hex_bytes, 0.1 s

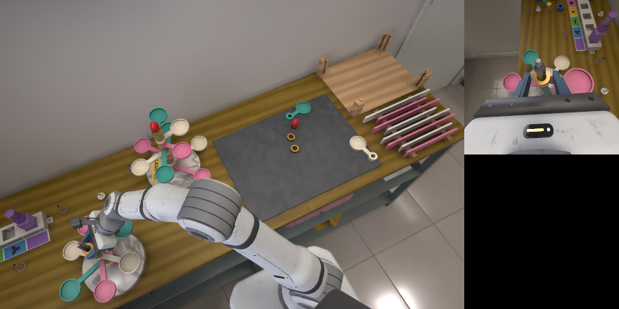R -474 956 225, -64 70 -31, -45 -1 89, 45. Base. Camera 1193, -4 87 48, 100 5 0

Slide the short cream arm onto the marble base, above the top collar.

7C97FA74180080080096A800800800
